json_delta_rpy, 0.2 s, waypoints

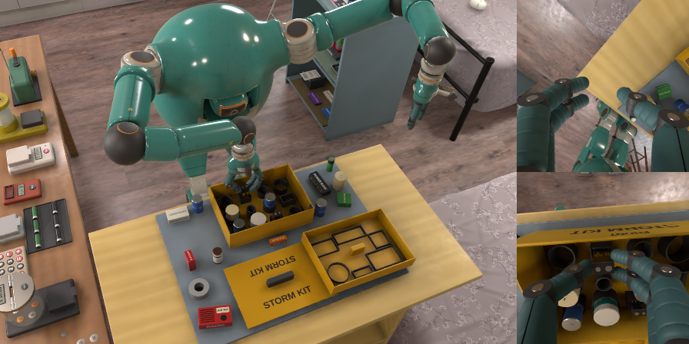R 364 -36 778, -1 4 -100, 1 100 4, 18, tips 0 -18 145, 12 17 147, -12 17 146. L 414 458 929, 0 0 -100, 64 -77 0, 32, tips 0 25 146, 12 -24 147, -12 -24 147. Base. Camera 1184 -361 1893, -59 26 -76, 37 93 3

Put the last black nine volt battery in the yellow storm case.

{"right": {"position": {"x": 0.0, "y": -0.1, "z": -10.9}, "grip": 0.02, "thumb": {"thumb_x": 0.0, "thumb_y": 14.3, "thumb_z": -5.5}, "index": {"index_x": 0.0, "index_y": -12.3, "index_z": -4.4}, "middle": {"middle_x": 0.0, "middle_y": -10.3, "middle_z": -3.4}}, "left": {"position": {"x": -0.1, "y": -0.3, "z": 0.3}, "thumb": {"thumb_x": 0.0, "thumb_y": 0.0, "thumb_z": 0.1}, "index": {"index_x": 0.0, "index_y": 0.1, "index_z": -0.1}, "middle": {"middle_x": 0.0, "middle_y": -0.1, "middle_z": -0.1}}}
